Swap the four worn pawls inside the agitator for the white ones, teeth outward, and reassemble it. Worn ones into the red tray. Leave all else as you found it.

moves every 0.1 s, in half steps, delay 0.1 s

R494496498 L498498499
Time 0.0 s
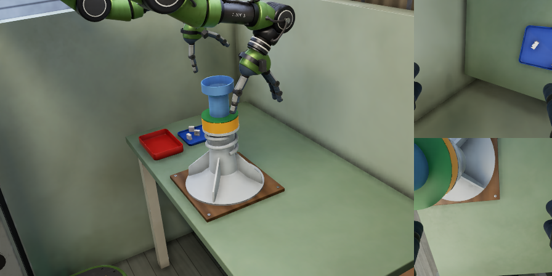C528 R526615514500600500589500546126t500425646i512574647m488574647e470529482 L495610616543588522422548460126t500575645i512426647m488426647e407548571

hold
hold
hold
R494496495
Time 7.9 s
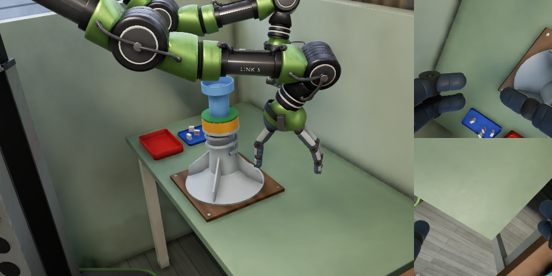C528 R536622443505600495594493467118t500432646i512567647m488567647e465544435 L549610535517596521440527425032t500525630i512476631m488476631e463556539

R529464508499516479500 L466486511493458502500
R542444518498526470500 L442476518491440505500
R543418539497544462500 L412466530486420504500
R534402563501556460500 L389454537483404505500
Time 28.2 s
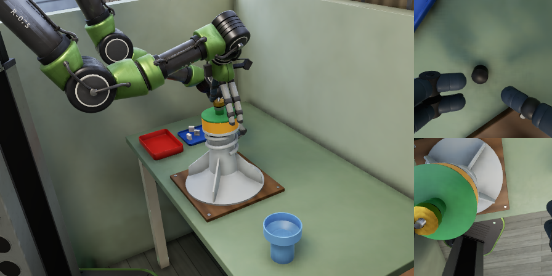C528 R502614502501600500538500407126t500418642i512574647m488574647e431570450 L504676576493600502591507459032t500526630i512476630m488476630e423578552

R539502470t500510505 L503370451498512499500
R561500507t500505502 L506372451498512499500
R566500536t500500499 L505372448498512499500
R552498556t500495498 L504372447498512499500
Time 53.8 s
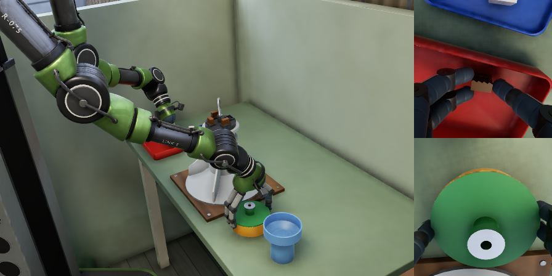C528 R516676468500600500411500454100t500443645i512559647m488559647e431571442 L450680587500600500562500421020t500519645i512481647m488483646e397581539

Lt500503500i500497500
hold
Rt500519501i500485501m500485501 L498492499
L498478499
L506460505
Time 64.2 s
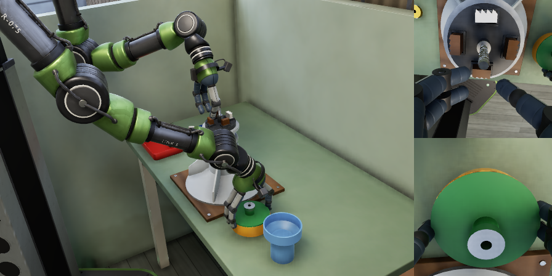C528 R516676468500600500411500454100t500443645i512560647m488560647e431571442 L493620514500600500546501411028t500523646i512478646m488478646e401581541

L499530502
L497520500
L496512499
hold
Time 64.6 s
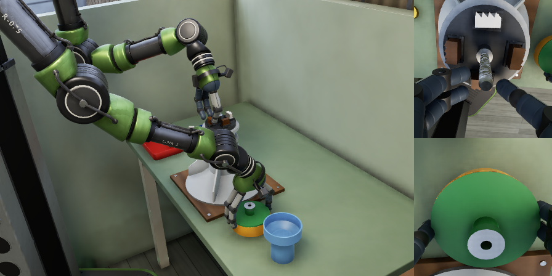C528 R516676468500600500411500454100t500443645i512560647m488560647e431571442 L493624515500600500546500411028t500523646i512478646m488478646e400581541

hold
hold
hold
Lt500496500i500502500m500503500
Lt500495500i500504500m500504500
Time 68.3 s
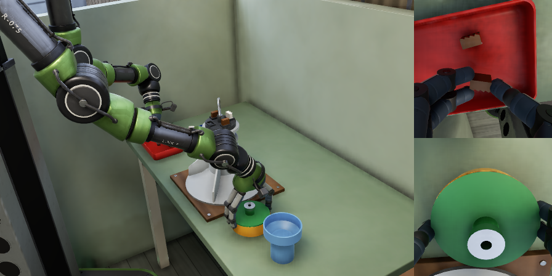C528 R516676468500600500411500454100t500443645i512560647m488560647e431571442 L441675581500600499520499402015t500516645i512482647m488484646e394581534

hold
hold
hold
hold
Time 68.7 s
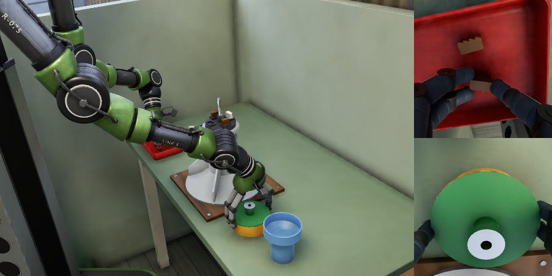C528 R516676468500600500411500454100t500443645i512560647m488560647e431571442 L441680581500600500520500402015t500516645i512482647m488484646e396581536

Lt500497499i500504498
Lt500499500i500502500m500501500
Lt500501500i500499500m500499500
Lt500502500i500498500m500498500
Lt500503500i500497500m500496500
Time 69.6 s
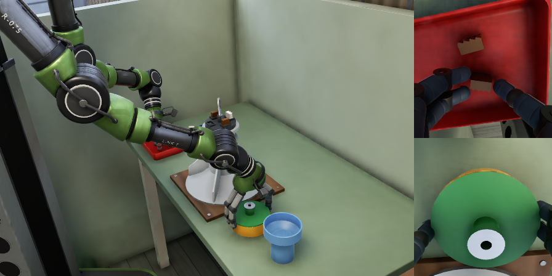C528 R516676468500600500411500454100t500443645i512560647m488560647e431571442 L441680581500600500520500402025t500520645i512478647m488479646e396581536

L497488500
L497474500501502498500
L499460507505506497500
L503454515512516494500
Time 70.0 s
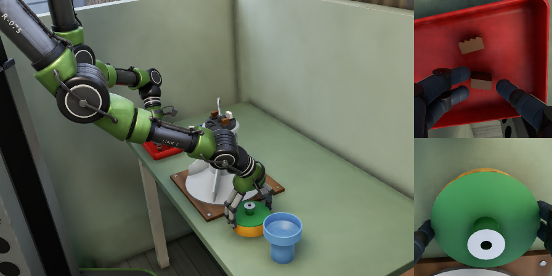C528 R516676468500600500411500454100t500443645i512560647m488560647e431571442 L441679581500600500520500402028t500523645i512478647m488478646e395581536

L511458531522536492500
L519466543531558489500
L532474550537578489500
L540480552537592491500
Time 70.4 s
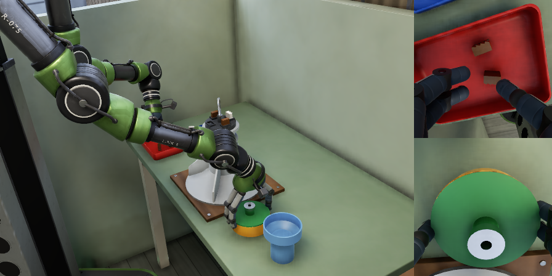C528 R516676468500600500411500454100t500443645i512560647m488560647e431571442 L442672585504599509505509401028t500523645i512478647m488478646e393581533

L548486548535600494500
L554488545532604498500
L557492540528606504500
L559496539524606509500
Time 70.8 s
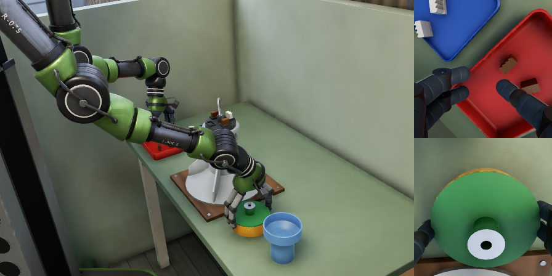C528 R516676468500600500411500454100t500443645i512560647m488560647e431571442 L450670594517596523457528414028t500523645i512478647m488478646e394581536

L562500541517606514500
L563504542514606518500
L564508551506606528500
L561514558501602534500
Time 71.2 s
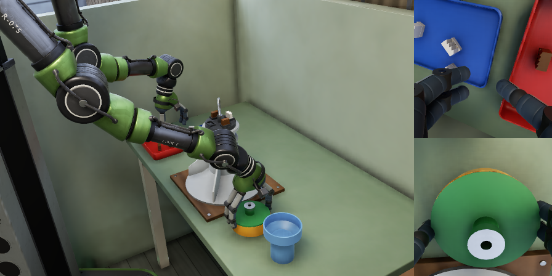C528 R516676468500600500411500454100t500443645i512560647m488560647e431571442 L460670600525595521417532455028t500523645i512478647m488478646e400581542

L553516565492588539500
L542518566485572542500
L526512554482550539500
L513508538485530532500
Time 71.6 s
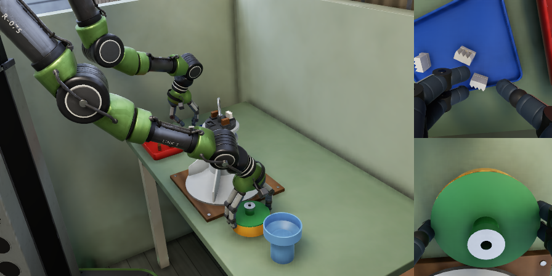C528 R516676468500600500411500454100t500443645i512560647m488560647e431571442 L468673610514599509401514502028t500523645i512478647m488478646e417578556

L504502521490514520500
Rt500520501i500486501m500486501 L498498509494506511500
hold
hold
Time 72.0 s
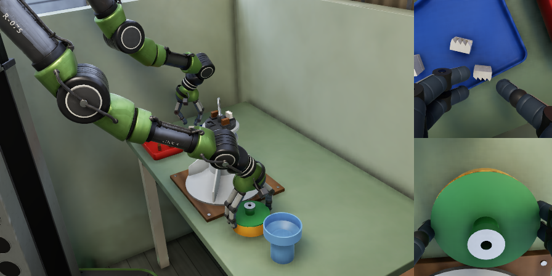C528 R516676468500600500411500454100t500443645i512560647m488560647e431571442 L470674615501600500401501515028t500523645i512478647m488478646e429573566

hold
hold
L501510498
L501522496501502498500
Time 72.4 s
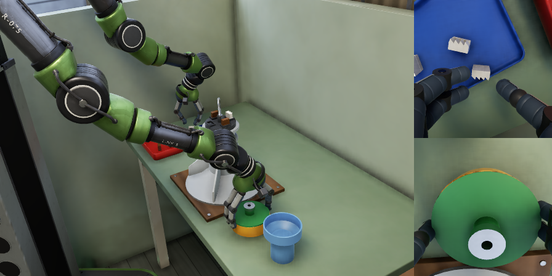C528 R516676468500600500411500454100t500443645i512560647m488560647e431571442 L470674615500600500401500515028t500523645i512478647m488478646e430572566

L501530496
L498532496
hold
L497512498500500500500
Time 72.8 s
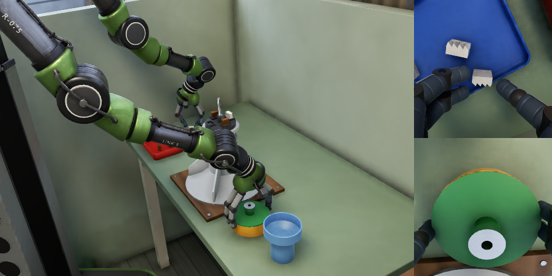C528 R516676468500600500411500454100t500443645i512560647m488560647e431571442 L470678615500600500401500516028t500523645i512478647m488478646e433570569

hold
hold
L497498498
hold
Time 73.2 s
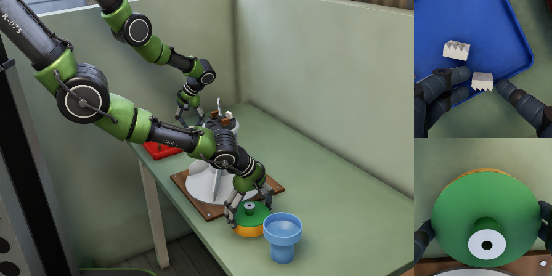C528 R516676468500600500411500454100t500443645i512560647m488560647e431571442 L470680615500600500401500516028t500523645i512478647m488478646e435569570

hold
hold
hold
L495496496t500501500
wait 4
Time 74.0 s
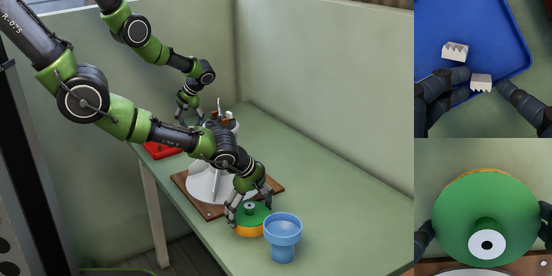C528 R516676468500600500411500454100t500443645i512560647m488560647e431571442 L470680614500600500401500516028t500524645i512478647m488478646e434570569

Lt500496500i500504500m500503500
Lt500495500i500505500m500504500
Li500505500
L498498499t500495500i500505500m500504501
Lt500496500m500504501
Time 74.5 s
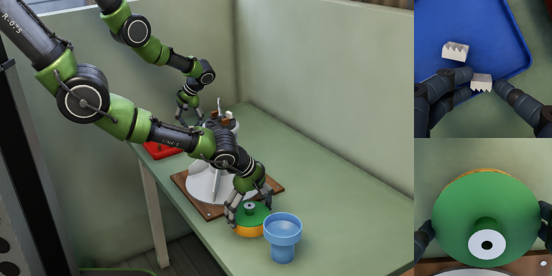C528 R516676468500600500411500454100t500443645i512560647m488560647e431571442 L470680614500600500401500516021t500519645i512482647m488481646e434570569

Lt500499500i500501500m500501500
Lt500498499i500503499m500501499
Lt500497498m500502498
L498496499t500495499i500505499m500503499
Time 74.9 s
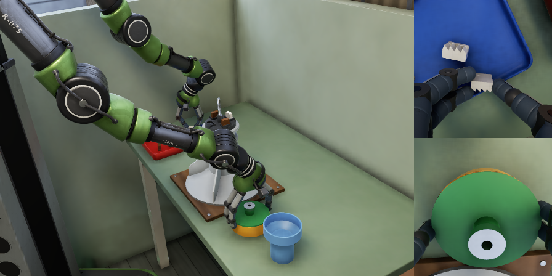C528 R516676468500600500411500454100t500443645i512560647m488560647e431571442 L470680614500600500401500516017t500517645i512484647m488483647e434570570

L498484499
L500470497t500496499
L512456494505500494500t500497499i500502499
L527448488511500486500
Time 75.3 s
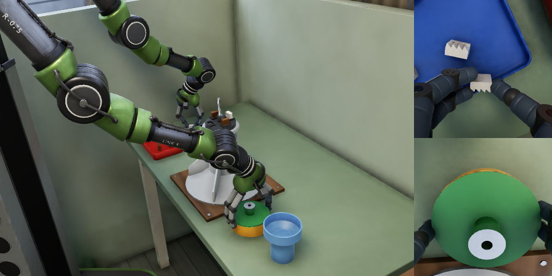C528 R516676468500600500411500454100t500443645i512560647m488560647e431571442 L470677614500600500401500516015t500516645i512486647m488483647e433571568

L555440479522496472500t500498499m500504499
L576430465532492459500
L591418449537486450500t500497499i500502499
L595406435536480442500t500496499i500503499m500504499
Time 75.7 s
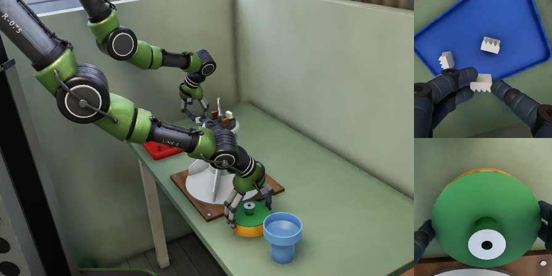C528 R516676468500600500411500454100t500443645i512560647m488560647e431571442 L479668612515598513402513514015t500516645i512486646m488483647e424576559

L588398424531474438500
L580392415525470433500
L566390407518464432500m500505499
L555388398509460433500
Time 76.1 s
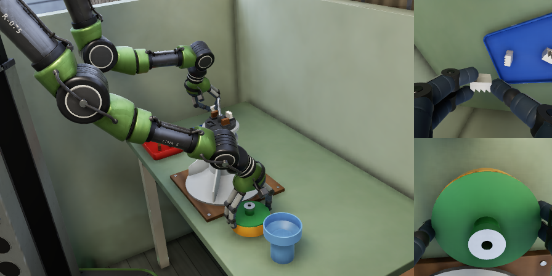C528 R516676468500600500411500454100t500443645i512560647m488560647e431571442 L494653601541585533409542506014t500516645i512486646m488483647e411580547

L543390391501458434500
L532392385492456435500
L521398379483454438500
L512404372475452442500
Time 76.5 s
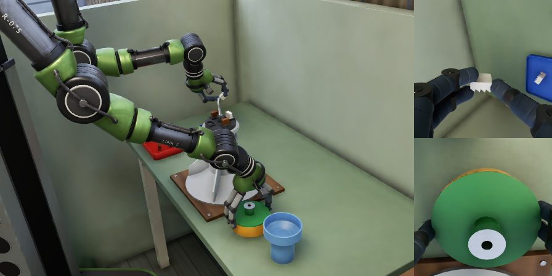C528 R516676468500600500411500454100t500443645i512560647m488560647e431571442 L502635584559566546430570488014t500516645i512487646m488483647e399581541

L501412366465450447500
L492420359457450451500
L483432354449450458500
L475442351443450465500
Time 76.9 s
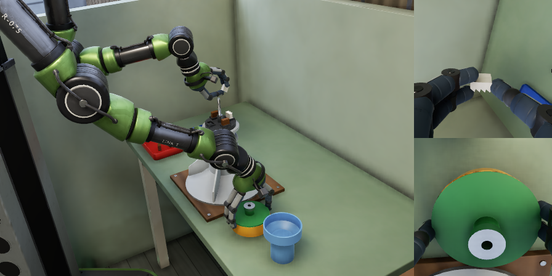C528 R516676468500600500411500454100t500443645i512560647m488560647e431571442 L503621563563557552460582459014t500516645i512487646m488483647e389581541

L466454349437448473500
L462464348432446482500
L454476349428444491500
L450486351423440501500
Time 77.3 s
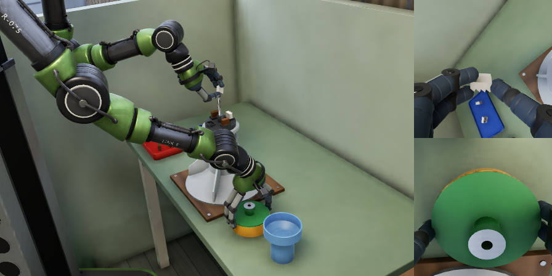C528 R516676468500600500411500454100t500443645i512560647m488560647e431571442 L498614540558565550488567426014t500516645i512487646m488483647e385580544

L451496359422434512500
L457504374423430521500
L475512406429426525500i500501500m500505498
L493520438438426530500
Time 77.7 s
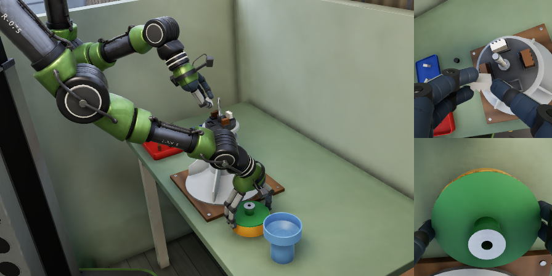C528 R516676468500600500411500454100t500443645i512560647m488560647e431571442 L491614518538585536516532407014t500516645i512487646m488483647e387580546

L508524473455438525500
L517526495470452519500
L512528504t500497499i500501500m500504499
L506528505
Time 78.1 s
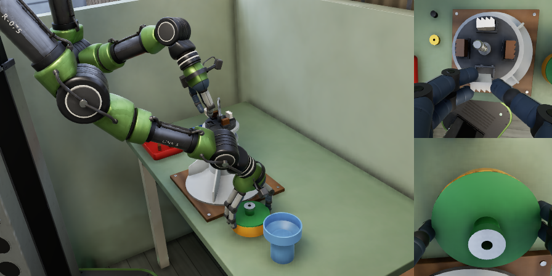C528 R516676468500600500411500454100t500443645i512560647m488560647e431571442 L491618513517596523544513411014t500516645i512486646m488483647e394581543

L500522503
hold
hold
L498500499500500500500
